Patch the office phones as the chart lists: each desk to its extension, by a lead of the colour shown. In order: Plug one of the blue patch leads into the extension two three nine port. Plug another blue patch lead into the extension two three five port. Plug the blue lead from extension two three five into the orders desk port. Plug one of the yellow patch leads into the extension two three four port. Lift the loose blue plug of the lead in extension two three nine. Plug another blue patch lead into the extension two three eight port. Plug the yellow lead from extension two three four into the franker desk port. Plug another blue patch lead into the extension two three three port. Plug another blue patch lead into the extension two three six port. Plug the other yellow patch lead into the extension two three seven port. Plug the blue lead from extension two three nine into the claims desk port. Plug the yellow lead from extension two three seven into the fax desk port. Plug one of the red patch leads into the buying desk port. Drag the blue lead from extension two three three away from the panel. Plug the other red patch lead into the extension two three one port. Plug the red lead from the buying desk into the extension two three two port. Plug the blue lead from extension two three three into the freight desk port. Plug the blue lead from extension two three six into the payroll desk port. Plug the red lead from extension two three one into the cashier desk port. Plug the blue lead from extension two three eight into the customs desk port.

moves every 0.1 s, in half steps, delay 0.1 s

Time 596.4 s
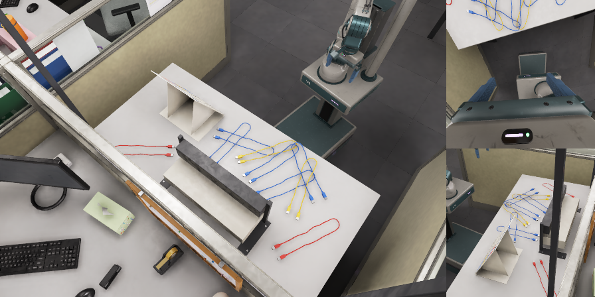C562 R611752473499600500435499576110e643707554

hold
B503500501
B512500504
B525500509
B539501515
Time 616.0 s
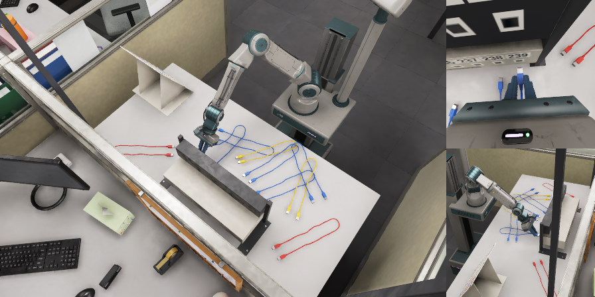C562 R459839428466585460424499564013e526737505

R490498486500498500500
R492498490
R494500494
R494500491
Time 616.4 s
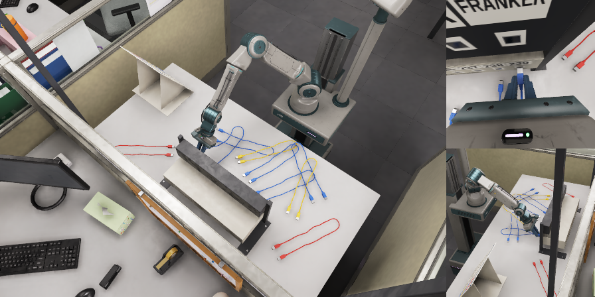C562 R457839425466585460423499564013e524739504

R492500490
R490500489
R489500488
R488502485
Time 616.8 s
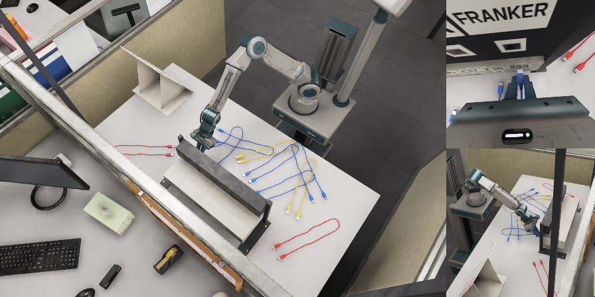C562 R456839424467586460423499564013e523740503

R488502485
R486504484
R486504484
R491504492
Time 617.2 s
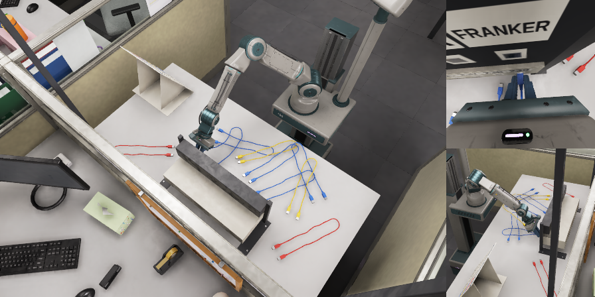C562 R455839423467586461423499564013e522742502

R497502498
R501502503
R502500504
hold
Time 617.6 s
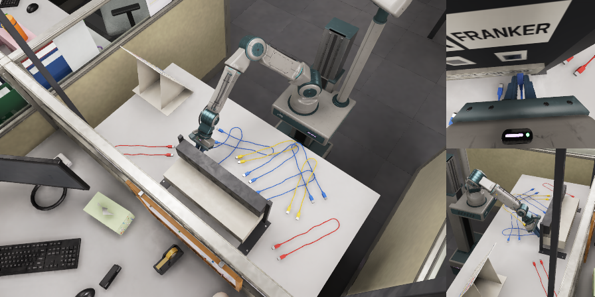C562 R455839423467585460423499564013e523741502

hold
R502500501501500498515
hold
R501500503
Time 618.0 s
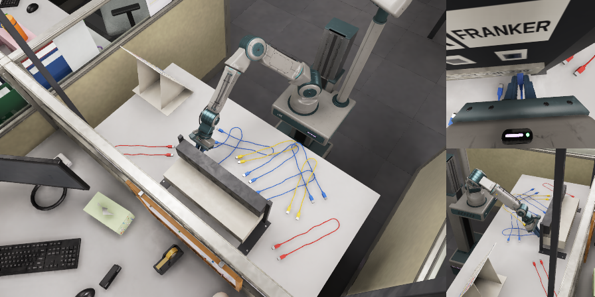C562 R455839423466585460423499564022e523741502

hold
hold
R501500498
R502500497
R509490508
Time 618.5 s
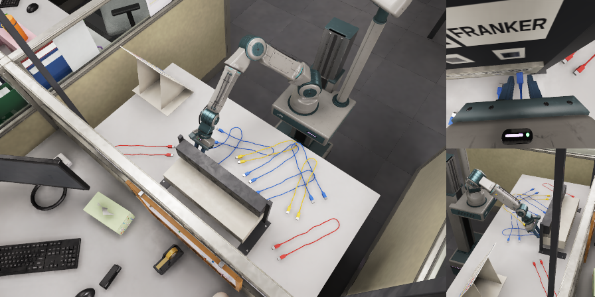C562 R455839423467586461423500564028e523741503

R521476523
R541464533499502502500
R561464532500504500500
R579478510500508500500
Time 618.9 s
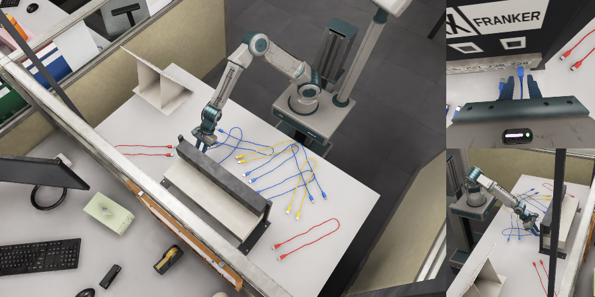C562 R457836426467586460423500564028e527736506

R592502483500514500500
R594516465500516500500
R584518461500516500500e568462408
R574516469500514500500e565472416
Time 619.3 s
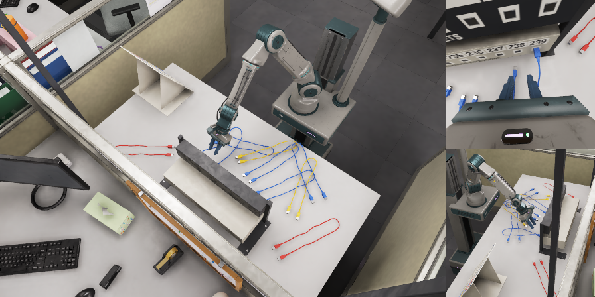C562 R474833426463585462428500569028e542724495

R568516472501512498500e567480417
R563512472501512498500e568484420
R559512474500512500500e569490425
R558514476500510500500e571496427
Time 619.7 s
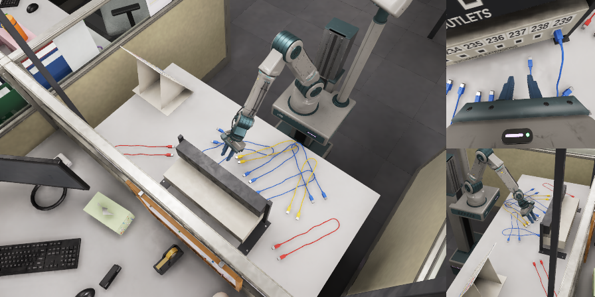C562 R489836419460585466435500576028e556719478

R559514474500510500500
R560512472500512500500
R563516472500512500500
R569528470500512500500
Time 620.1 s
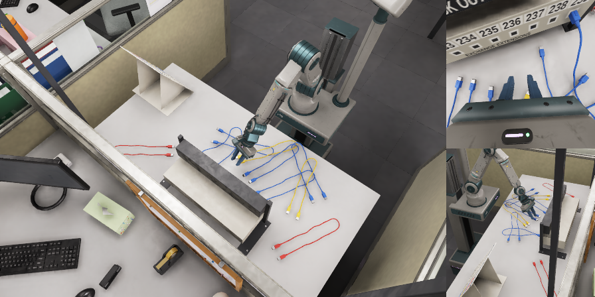C562 R503839413457585469442500581028e571719464

R569542470500512500500
R549548479502508501500
R523548491
R506532499500502500500e507524467
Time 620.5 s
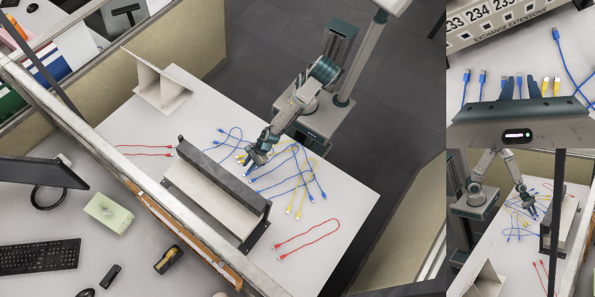C562 R516846408455585472448500586028e587724449

R500514500
hold
hold
R500516500
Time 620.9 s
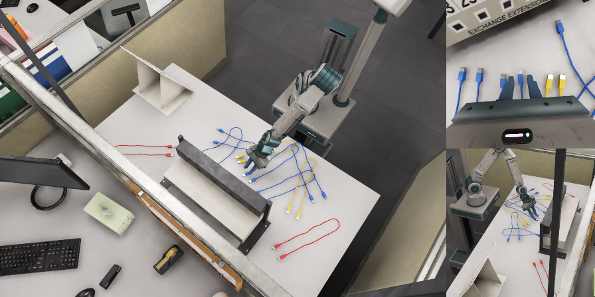C562 R516850407454585473449500586028e588727444

R498530499
R498538496
R498532496
R500520500
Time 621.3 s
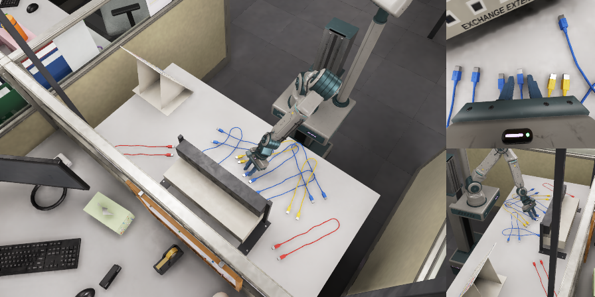C562 R516855407455585473449500586028e588731440

hold
hold
hold
R498500499500498500472
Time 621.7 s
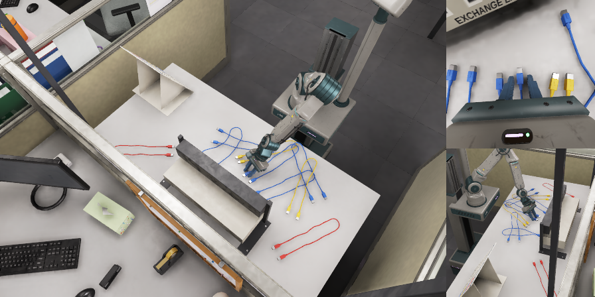C562 R516858407454585473449500586028e588733437

hold
hold
hold
hold
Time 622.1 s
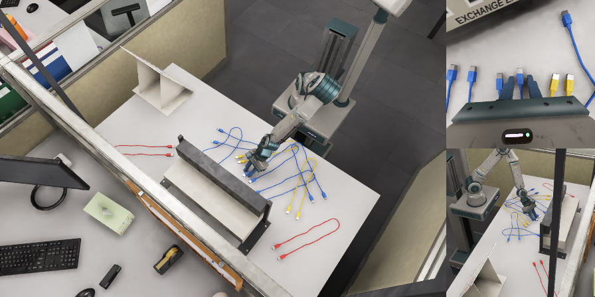C562 R516858407455585472448500586027e588733437

hold
hold
hold
R500488500
R500466500
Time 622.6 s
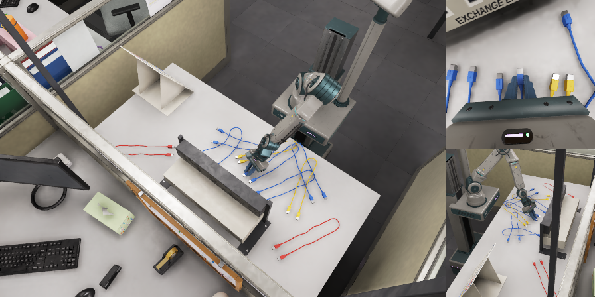C562 R516858407455585473448500586013e587733437

R497440501500498500500
R492418502500492500500
R483420504500484500500
R475440505500476500500
